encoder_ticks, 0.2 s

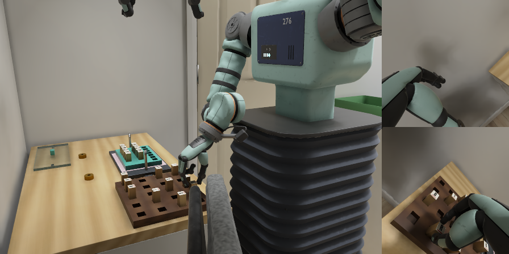R joints 26 2 -57 103 25 -119 104, 362 49 32, 0 0 -100, 100 -4 0, 10, tips 12 24 104, 13 56 105, 5 37 62. L joints 90 82 -59 110 110 -95 80, 499 268 401, 0 0 -100, -100 0 0, 81, tips 13 10 103, 18 -89 104, 3 -90 105. Torso joints 308. Base. Camera 638 671 350, -39 -89 -25, -92 40 -1
2339,2076,1402,3223,2336,697,3230,10,12,24,104,13,56,105,5,37,62,3067,2978,1372,3302,3294,969,2959,81,13,10,103,18,-89,104,3,-90,105,308,0,0,2048

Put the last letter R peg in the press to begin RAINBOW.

2341,2083,1393,3208,2328,723,3232,5,12,28,104,13,52,105,5,36,62,3067,2978,1373,3302,3294,970,2959,81,13,10,103,18,-89,104,3,-90,105,308,0,0,2048
